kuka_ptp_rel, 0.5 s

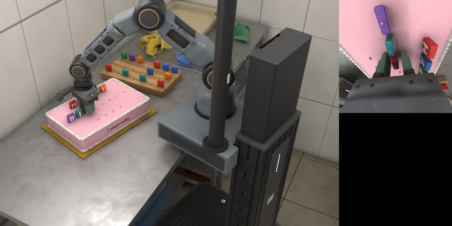R joints -36 41 95 0 44 129, 460 290 91, 0 0 -100, 100 -5 0, 28. Torso joints 540. Base. Camera -643 1088 1082, 52 -60 -61, -76 -65 0

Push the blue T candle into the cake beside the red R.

PTP_REL {A1 2.03, A2 -5.96, A3 2.96, A4 0.06, A5 2.92, A6 -6.64}
